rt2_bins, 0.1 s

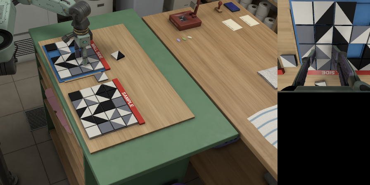R 577 55 46, 0 0 -100, 0 100 0, 47. Base. Camera 179 -1139 1081, 37 61 -70, 89 -45 8

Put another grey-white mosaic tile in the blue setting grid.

0 127 128 127 128 128 128 133 128 128 128
